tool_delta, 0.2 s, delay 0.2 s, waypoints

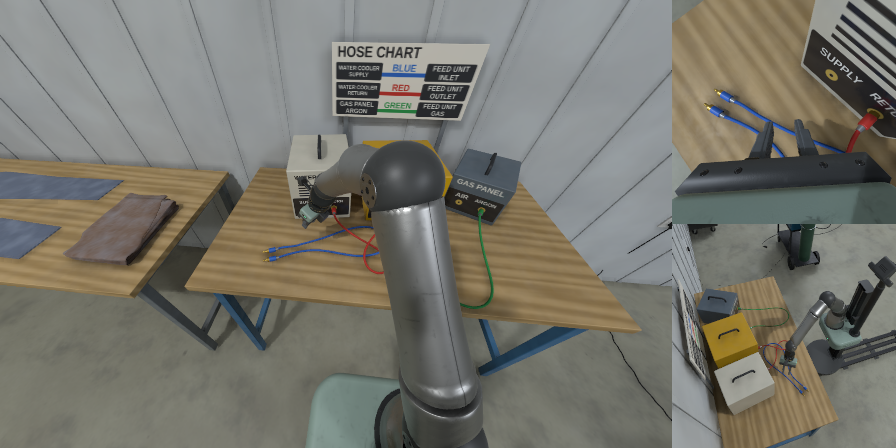R -97 570 573, -33 90 27, 63 0 78, 30. Camera 1516, 0 71 70, 100 0 0

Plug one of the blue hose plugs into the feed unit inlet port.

R508470505514500470500
